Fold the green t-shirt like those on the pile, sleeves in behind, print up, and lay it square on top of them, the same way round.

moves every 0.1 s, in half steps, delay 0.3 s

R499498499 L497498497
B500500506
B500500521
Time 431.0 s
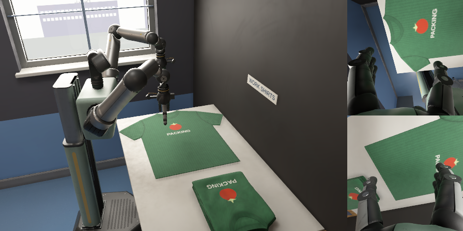C529 R479701610500600500493500600126t500425645i523574647m500574647r477574647e453618539 L473687706500600500507500400126t500576645i523426647m500426647r477426647e400614730

R496500499 B500500539
B500500551
B500500555
B500500551
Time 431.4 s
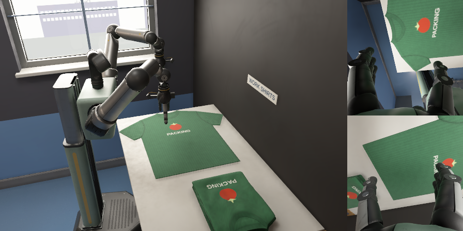C529 R479701616500600500487500599126t500425645i523574647m500574647r477574647e457618543 L468687711500600500513500401126t500576645i523426647m500426647r477426647e393614731

L499498499 B500500536
B500500516
hold
hold
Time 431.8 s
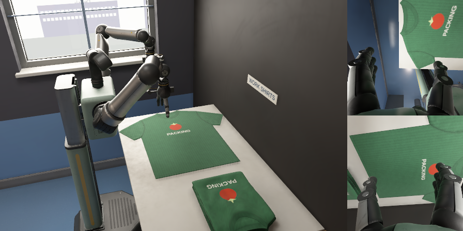C529 R478701631500600500473500596126t500425645i523574647m500574647r477574647e467618556 L453687724501600500527500404126t500576645i523426647m500426647r477426647e377614733

hold
hold
R497498500
hold
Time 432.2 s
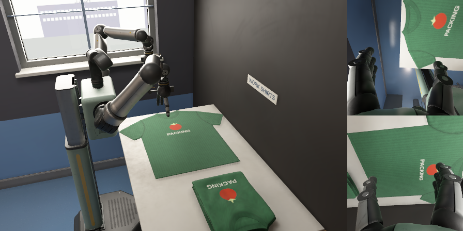C529 R478701631500600500473500596126t500425645i523574647m500574647r477574647e468619556 L453687724500600500527500404126t500576645i523426647m500426647r477426647e376614733

hold
hold
R497492497e501494501 L497490497e504492499
R499476499e501478501 L497476497e504478499
R499460499e501464501 L499460499e504462499
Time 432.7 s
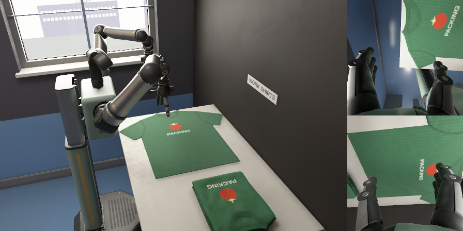C529 R478701631500600500473500596126t500425645i523574647m500574647r477574647e468618556 L453687724500600500527500404126t500576645i523426647m500426647r477426647e376614733

R497450497e499456501 L499448499e504454496
R497448497e499454501 L497446497e503452494
R499454496e499458501 L499454496e503456497
R500458497e501460501 L500458497e504458499
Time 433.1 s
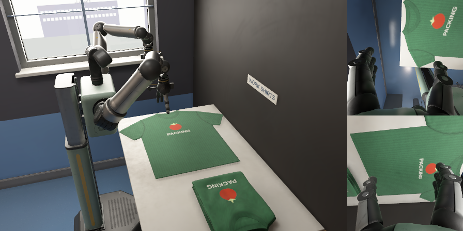C529 R478693631500600500473500596126t500425645i523574647m500574647r477574647e467611556 L453679725500600500527500404126t500576645i523426647m500426647r477426647e376607732

R499458499e501460501 L499458499e504458499
R499458499e501460501 L497458497e503458500
R497464497e504462501 L497462497e504462504
R497476497e507470502 L497476497e506470509
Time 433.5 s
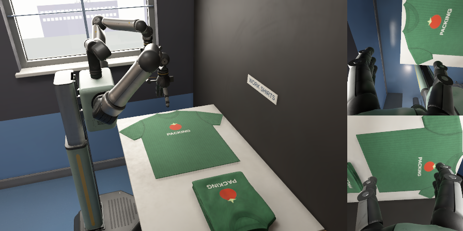C529 R478684631500600500473500596126t500425645i523574647m500574647r477574647e467602556 L453670724500600500527500404126t500576645i523426647m500426647r477426647e376598732

R499490499
hold
hold
hold
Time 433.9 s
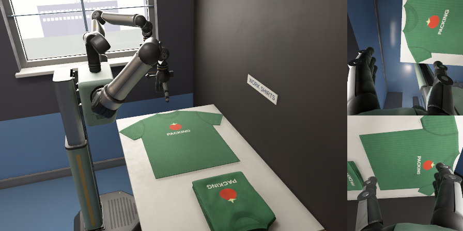C529 R478679631500600500473500596126t500425645i523574647m500574647r477574647e468596556 L453665724500600500527500404126t500576645i523426647m500426647r477426647e376591733

hold
hold
L497498500500498500500
L496498504499496499500
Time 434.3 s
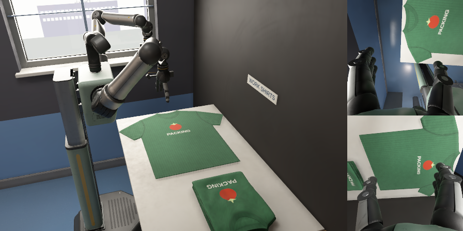C529 R478679631500600500473500596126t500425645i523574647m500574647r477574647e468596556 L453665724500600500527500404126t500576645i523426647m500426647r477426647e376592733

L491498511500492497500
L487498518500488497500
L483498522499484496500e479506504
L481498527497480494500e472508505
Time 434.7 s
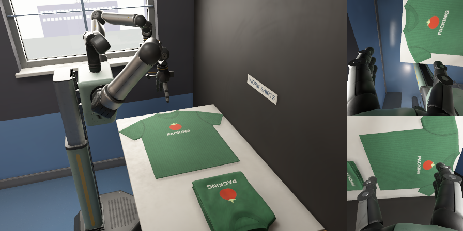C529 R478679631500600500473500596126t500425645i523574647m500574647r477574647e468596556 L452665726501600500530499405126t500576645i523426647m500426647r477426647e375592734

L478500529497478494500e469512511
L474504534497476494500e466516514
L471508536494472494500e460522516
L468510536493470493500e457526519
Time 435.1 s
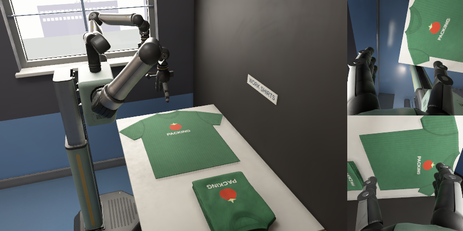C529 R478679631500600500473500596126t500425645i523574647m500574647r477574647e468596556 L448665732505600498543496410126t500576645i523426647m500426647r477426647e368595736

L468514536492468494500e456530521
L467520535490466493500e456534521
L467528532489466494500e454542522
L467532529486464494500e459548524
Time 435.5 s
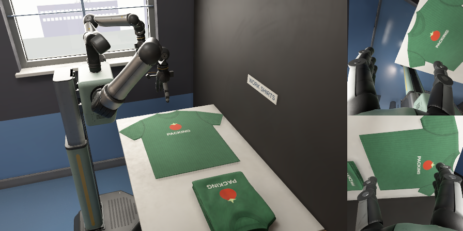C529 R478679631500600500473500596126t500425645i523574647m500574647r477574647e468596556 L442668740511599495562489422126t500576645i523426647m500426647r477426647e358601740

L470538524484464496500e460552525
L474544517483466497500e466554525
L479550510482466498500e469562528
L483554503479468498500
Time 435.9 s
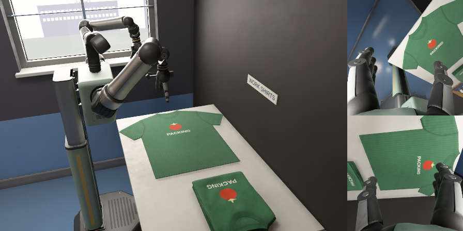C529 R478679631500600500473500596126t500425645i523574647m500574647r477574647e468596556 L436675747518598488579478443126t500576645i523426647m500426647r477426647e348611745

L492556494480470500500
L499560484479472501500e491570528
L505562473477474503500e501576530
L512558466477478505500e510574530
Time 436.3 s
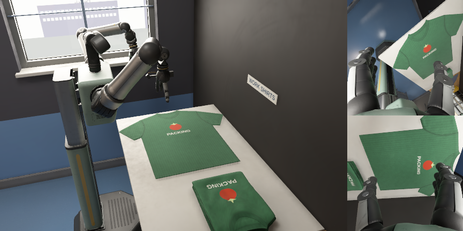C529 R478679631500600500473500596126t500425645i523574647m500574647r477574647e468596556 L432687748524594478590470468126t500576645i523426647m500426647r477426647e342626751

L518556458479482507500e521572530
L523554452480484508500e526570530
L526550447483486508500e536566526
L528546440486488511500e542558526
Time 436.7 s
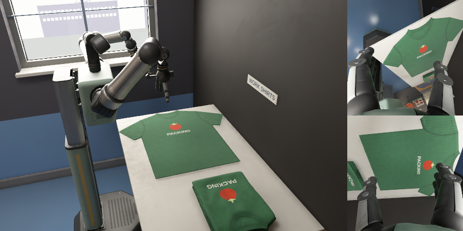C529 R478679631500600500473500596126t500425645i523574647m500574647r477574647e468596556 L435700742526590465595469490126t500576645i523426647m500426647r477426647e343642757

L529540435487490513500e553550523
L529534435490494513500e559538521
L529530435494496511500e562530518
L525528437497496514500e565524515
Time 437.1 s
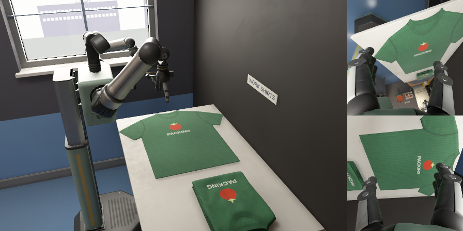C529 R478679631500600500473500596126t500425645i523574647m500574647r477574647e468596556 L442711729522587457597476503126t500576645i523426647m500426647r477426647e352654762

L521522441500496514500e564516511
Re503500503 L518520444504496513500e566504508
L515518449508496511500e562494506
L512514458511496511500e564488502
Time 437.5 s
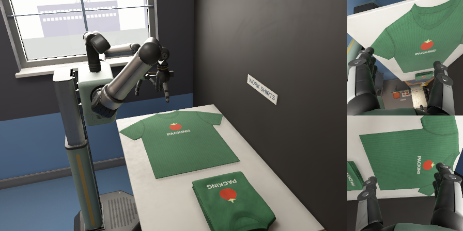C529 R478679631500600500473500596126t500425645i523574647m500574647r477574647e468596556 L447717716515588455599487506126t500576645i523426647m500426647r477426647e365660766

L508514465513496513500e564478499
L505512473514496511500e558476499
L502510482515494510500e551470495
L499508487517494509500e547468494
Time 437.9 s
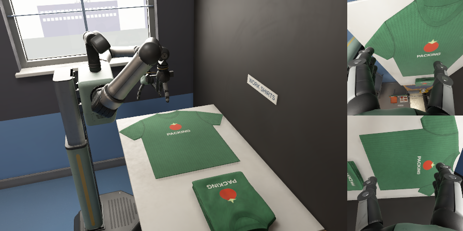C529 R478679631500600500473500596126t500425645i523574647m500574647r477574647e468596556 L450722707508592461600495509126t500576645i523426647m500426647r477426647e379657766

L499506496518494507500e543466492
L497504500520492506500e538462491
L499504504518492504500e533460488
L497502508517492503500e526460486
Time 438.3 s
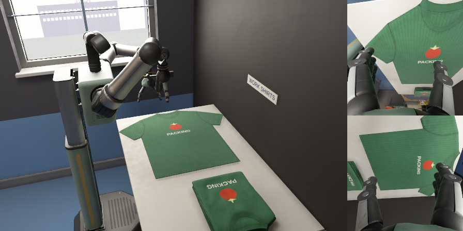C529 R478679631500600500473500596126t500425645i523574647m500574647r477574647e468596556 L451724705502596473599501513126t500576645i523426647m500426647r477426647e389650765

L497500511517492503500e524462488
L496496513517492503500e523466489
L496496513516492502500e519468488
L497498514514494500500e514472489
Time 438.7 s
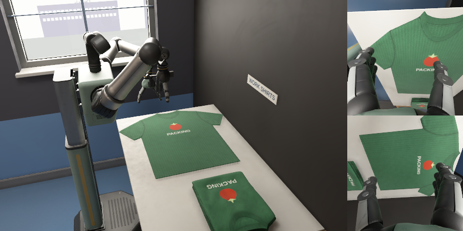C529 R478679631500600500473500596126t500425645i523574647m500574647r477574647e468596556 L450725707501599486598502519126t500576645i523426647m500426647r477426647e394642763

L496498513511494500500e510476490
L496496510508494500500e509480492
L497496508508496500500e510484493
L499496504506498500500e509490494
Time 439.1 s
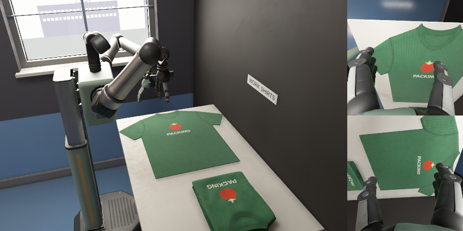C529 R478679631500600500473500596126t500425645i523574647m500574647r477574647e468596556 L450725711500600496597501525126t500576645i523426647m500426647r477426647e397636761

L499498501e504494496
Le503498497
hold
hold
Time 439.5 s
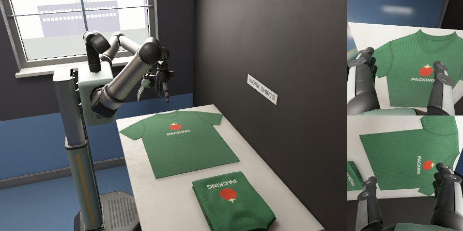C529 R478679631500600500473500596126t500425645i523574647m500574647r477574647e468596556 L450724712500600500596500527126t500576645i523426647m500426647r477426647e397633760

hold
L497498497
L496496496
hold
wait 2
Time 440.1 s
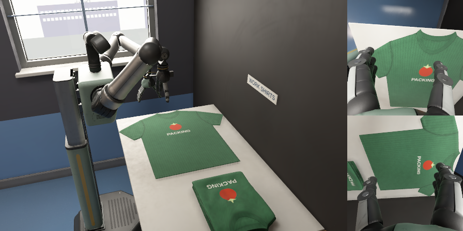C529 R478679631500600500473500596126t500425645i523574647m500574647r477574647e468596556 L449724712500600499596500527126t500576645i523426647m500426647r477426647e397633760

R499502493500498500500t500503500i500497500m500497500r500497500 Lt500496500i500504500m500504500r500504500
R500504486500496500500t500507500i500493500m500493500r500493500 L500500497t500493500i500507500m500507500r500507500
R502508476500494500500t500510500i500490500m500490500r500490500 L499504496t500490500i500510500m500510500r500510500
R503514466500490500500t500511500i500490500m500490500r500490500 L499506496t500489500i500510500m500510500r500510500
R505520456500486500500t500509499i500490499m500490499r500490499 L497508497t500490500i500511500m500511500r500511500
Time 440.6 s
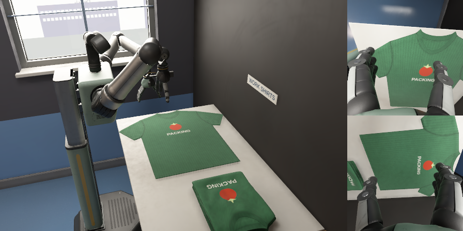C529 R478679630500600500471500596125t500428645i523570647m500570647r477570647e468596556 L449724712500600499596500527125t500572645i523430647m500430647r477430647e397633760

R505526448500482500500t500507500i500489500m500489500r500489500 L499510499t500492500i500511500m500511500r500511500
R506532438500478500500t500506500i500489500m500489500r500489500e501516449 L497512497t500494500i500511500m500511500r500511500
R508538431500474500500t500506500i500489500m500489500r500489500e498520443 L497514497t500495500i500511500m500511500r500511500
R508544425500470500500t500507500i500489500m500489500r500489500e498526438 L497516497t500494500i500511500m500511500r500511500
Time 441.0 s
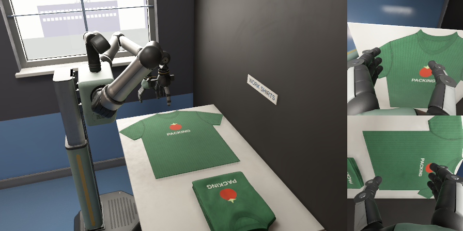C529 R480684622500600500462500592100t500439645i523557647m500557647r477557647e469599548 L449726712500600500596500527100t500561646i523443647m500443647r477443647e398634760

R508548422500468500500t500508499i500489500m500489500r500489500e499532436 L497518497t500493499i500511500m500511500r500511500
R511548425500468500500t500508499i500495500m500495500r500495500e501534441 L497520497t500491499i500510500m500510500r500510500
R509548429500468500500t500509500i500495500m500495500r500495500e499534445 L499520499t500490500i500505500m500505500r500505500
R508550431500468500500t500510500i500496500m500496500r500496500 L499520499t500490500i500503500m500503500r500503500
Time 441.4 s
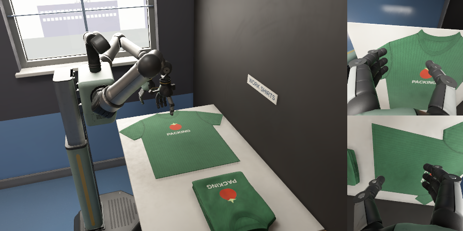C529 R482693606500600500442500582081t500445645i523544647m500544647r477544647e468605534 L449730712500600499596500527082t500555646i523456647m500456647r477456647e399636760

R508550436499468499500t500510500 L499518499t500490500
R506552438499468499500t500504500i500497500m500497500r500497500 L496520499t500497500i500504500m500504500r500504500
R506550444499468499500t500499500i500499500m500499500r500499500 L496520499t500501500i500501500m500501500r500501500
R505552448500468500500t500501500 L496520499t500499500
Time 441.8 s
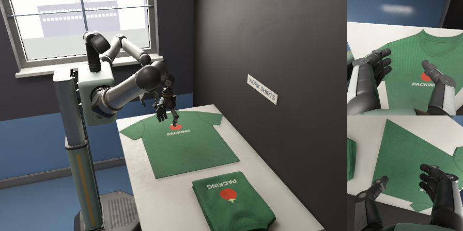C529 R485704592499600500424499566066t500455645i523539647m500539647r477539647e468613522 L449735712500600500596500527066t500545645i523461647m500461647r477461647e400638760

R503552452500468500500t500503500i500499500m500499500r500499500e495534469 L499518499t500497500i500501500m500501500r500501500
R503552455500468500500t500512498i500494499m500494499r500494499 L499520499t500488498i500505499m500505499r500505499
R505552459499468499500t500501500i500499500m500499500r500499500 L497520500t500499500i500499500m500499500r500499500
R505554462499466499500t500501500 L497520500t500499500i500499500m500499500r500499500
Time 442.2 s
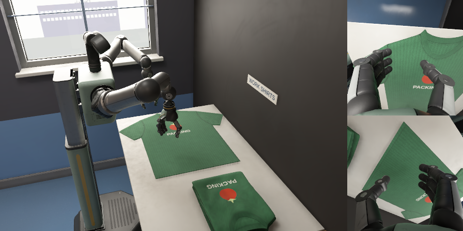C529 R487716581499600500411499545063t500457645i523538647m500538647r477538647e467622513 L449739712500600500596500527063t500543645i523462647m500462647r477462647e402640761

R503552466500468500500i500503500m500503500r500503500e503550475 L499518499i500497500m500497500r500497500
R502556470500468500500e505552476 L499518499
R502556473500468500500e504544484 L497520500
R500554477499468499500e504544484 L497520500
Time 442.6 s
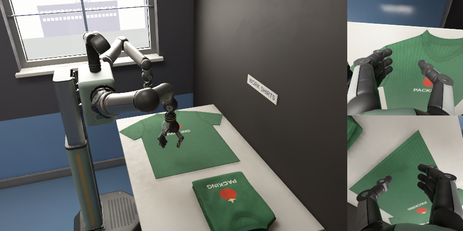C529 R488728573499600500403499522058t500461645i523537647m500537647r477537647e467631507 L449744712500600500596500527059t500539645i523463647m500463647r477463647e403642761

R499554482500468497500e504544490 L497520500
R499552487501470499500e504538493 L496518499
R499546490500472500500e507540496 L497516500
R499540493500476500500e507538496 L499514499e507516499
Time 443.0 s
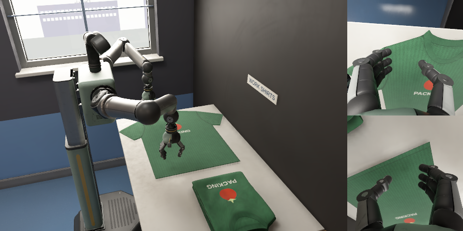C529 R489740567500600500400500498060t500461645i523538646m500538646r477538646e467641504 L448749712500600500596500527060t500539645i523462646m500462646r477462646e405644761

R499536496500480500500e506534497 L499512499e506520500
R497528497500484500500 L497508500e503514500
R499520499500488500500 L497506500e504508499
R500512500500492497500 L497504500
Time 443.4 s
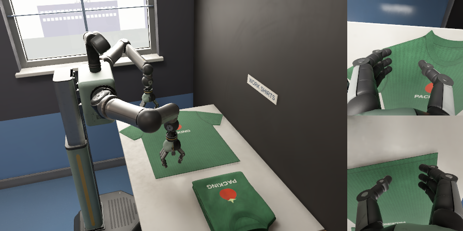C529 R489750566500600500402500480060t500461645i523538646m500538646r477538646e468649502 L448752711500600500596500527060t500539645i523462646m500462646r477462646e406647761

R497508500
R497504500500498500500
hold
hold
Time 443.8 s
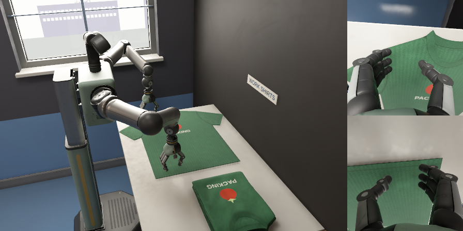C529 R489754566500600500404500473060t500461645i523538646m500538646r477538646e469650503 L448753712500600500596500527060t500539645i523462646m500462646r477462646e405648761

hold
hold
hold
R496496499 L499500501
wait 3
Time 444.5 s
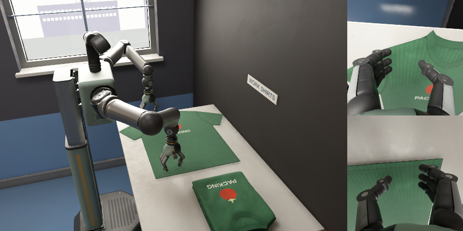C529 R489754566500600500404500473060t500461645i523538646m500538646r477538646e469650503 L448753712500600500596500527060t500539645i523462646m500462646r477462646e405648761

R499502501 L497502500
R499506501 L500506500
R499508501 L500508500
R499510501 L500510500
R499510501 L500510500
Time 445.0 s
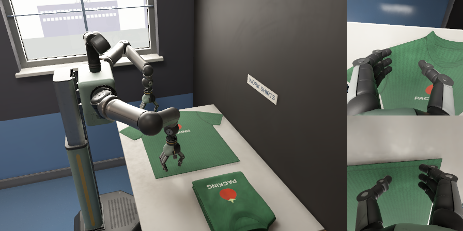C529 R489754566500600500404500473060t500461645i523538646m500538646r477538646e469651503 L448754712500600500596500527060t500539645i523462646m500462646r477462646e406649761

R499510501e504510501 L499510499
R500510503e504516501 L499510499
R501510501 L500510500
R500510500 L500510500
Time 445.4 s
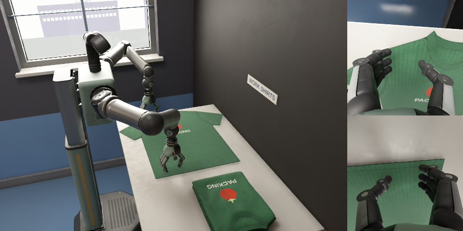C529 R489756566500600500404500473060t500461645i523538646m500538646r477538646e470652504 L449756712500600500596500527060t500539645i523462646m500462646r477462646e407650761

R499508501 L499510499
R499510501 L499510499e509514497
R500510503e504508504 L500510500e507518499
R500508503 L500508500e504514499
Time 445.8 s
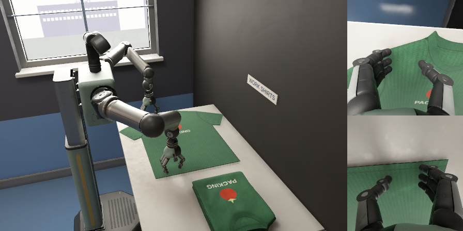C529 R490759567500600500404500473060t500461645i523538646m500538646r477538646e471654504 L449759712500600500596500527060t500539645i523462646m500462646r477462646e408651761

L497502500500500500500e501512499
hold
L497498500
hold
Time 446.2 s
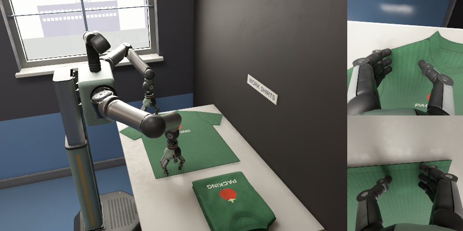C529 R490761567500600500404500473060t500461645i523538646m500538646r477538646e472655505 L449761712500600500596500527060t500539645i523462646m500462646r477462646e408654761

hold
hold
R497500500 L497502500
R497502500 L497504500
R497504500 L499504499
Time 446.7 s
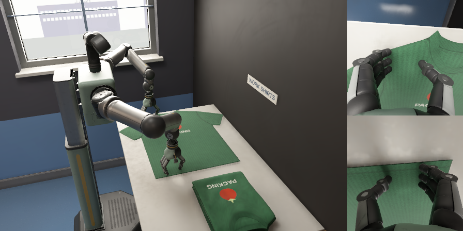C529 R490761567500600500404500473060t500461645i523538646m500538646r477538646e472655505 L449761712500600500596500527060t500539645i523462646m500462646r477462646e408654761

R499504499 L499504499
R499504499 L497504500
R499504499 L499504501
L500504500
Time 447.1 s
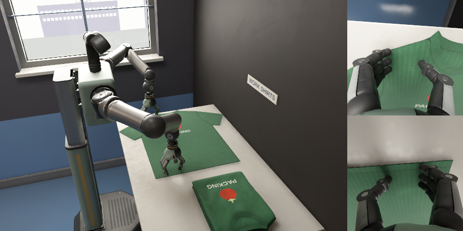C529 R490762567500600500404500473060t500461645i523538646m500538646r477538646e472656505 L449762712500600500596500527060t500539645i523462646m500462646r477462646e408655761

R499504499 L499504499
L499504499
L499504499
Rt500499500i500500501r500500501
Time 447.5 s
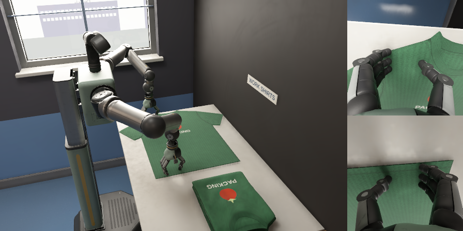C529 R490762567500600500404500473060t500461645i523538646m500538646r477538646e472656505 L449763712500600500596500527060t500539645i523462646m500462646r477462646e408655761

Rm500500501
Rr500499501
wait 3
L499502499r500499501
R499502499
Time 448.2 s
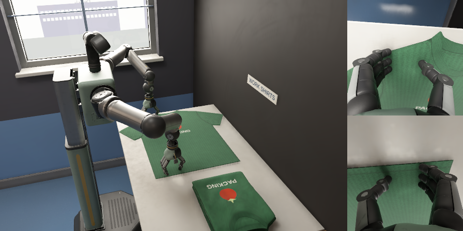C529 R490762567499600500404499473060t500460645i523538647m500538647r477538647e472656505 L449763712500600500596500527060t500540645i523462646m500462646r477462647e408655761

Rt500501500i500498500m500498500r500498500 L499504499t500498500i500502500m500501501r500501501
R497504500t500503500 Lt500496499m500502500r500502500
Rt500509499i500495499m500495499r500495499 L499502499t500491499i500504500m500504500r500504500
Rt500514498i500493499m500493499r500493499 Lt500487498i500507499m500507499r500507499
Rt500515497i500492499m500491499r500491499 Lt500486498i500508499m500508499r500508499
Rt500513497i500492499m500492499r500491499 L500504500t500488498i500507499m500508499r500508499
Rt500507499i500494500m500494500 Lt500494499i500505500m500506500r500506500
R499502499t500502500m500496500r500496500 L499502501t500498500
